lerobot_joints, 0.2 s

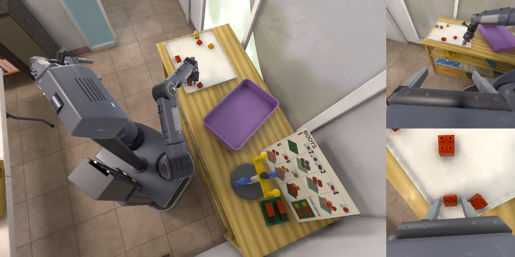R joints -48 87 -54 55 46 58 160, 593 94 24, 12 7 -99, 48 -88 -1, 50. L joints 70 -16 -16 115 42 85 56, 218 425 317, 71 -34 -62, -43 -90 0, 110. Torso joints 522. Base. Camera -43 -319 1156, 31 18 -94, 55 -83 2
{"right_j1.pos": -48.1, "right_j2.pos": 86.6, "right_j3.pos": -54.0, "right_j4.pos": 55.2, "right_j5.pos": 45.9, "right_j6.pos": 57.5, "right_j7.pos": 159.8, "right_grip.pos": 46, "left_j1.pos": 69.8, "left_j2.pos": -16.5, "left_j3.pos": -15.8, "left_j4.pos": 115.3, "left_j5.pos": 41.7, "left_j6.pos": 85.4, "left_j7.pos": 56.0, "left_grip.pos": 100, "t1.pos": 521.5, "forward.pos": 0.0, "left.pos": 0.0, "turn_left.pos": 0.0}

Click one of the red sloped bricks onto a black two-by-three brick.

{"right_j1.pos": -48.0, "right_j2.pos": 86.8, "right_j3.pos": -54.0, "right_j4.pos": 54.8, "right_j5.pos": 45.8, "right_j6.pos": 57.6, "right_j7.pos": 160.0, "right_grip.pos": 9, "left_j1.pos": 69.8, "left_j2.pos": -16.5, "left_j3.pos": -15.8, "left_j4.pos": 115.3, "left_j5.pos": 41.7, "left_j6.pos": 85.4, "left_j7.pos": 56.0, "left_grip.pos": 100, "t1.pos": 521.5, "forward.pos": 0.1, "left.pos": 0.1, "turn_left.pos": 0.0}
